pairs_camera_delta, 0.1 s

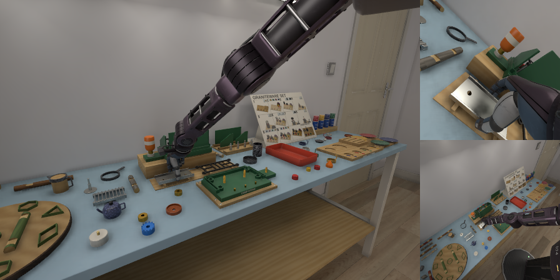R -128 124 735, 1 96 30, -49 -25 84, 51, tips 13 8 105, 19 72 106, 5 72 105, -8 34 53, -17 33 48. Base. Camera 355, -1 -96 -29

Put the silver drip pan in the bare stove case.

position x=+0 y=+0 z=+0 grip=-15 thumb thumb_x=+1 thumb_y=+18 thumb_z=-2 index index_x=-1 index_y=-9 index_z=-1 middle middle_x=+0 middle_y=-10 middle_z=-2 ring ring_x=+0 ring_y=+0 ring_z=-2 little little_x=+0 little_y=+0 little_z=-3 | base forward=+0 left=+0 turn_left=+0.0
